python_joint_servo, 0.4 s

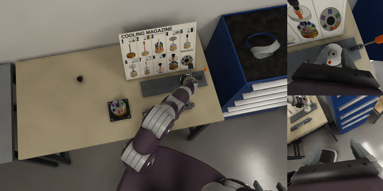R joints 94 23 19 135 58 44 11, 181 -364 249, 61 30 -73, 33 -94 -10, 94. L joints -12 49 78 11 -67 15 -95, 614 122 62, 60 12 -79, 19 -98 0, 42. Torso joints 868. Base. Camera -31 126 1396, 31 13 -94, 40 -92 0
right.servo_j([1.642, 0.404, 0.333, 2.363, 1.011, 0.773, 0.200])
right.gripper.move(0.094)
left.servo_j([-0.213, 0.860, 1.366, 0.197, -1.167, 0.262, -1.662])
left.gripper.move(0.042)
torso.move(0.868)
base.move(0.000, 0.000, 0.000)

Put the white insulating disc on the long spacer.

right.servo_j([1.643, 0.405, 0.334, 2.362, 1.011, 0.772, 0.199])
left.servo_j([-0.217, 0.944, 1.326, 0.181, -1.289, 0.257, -1.538])
left.gripper.move(0.035)
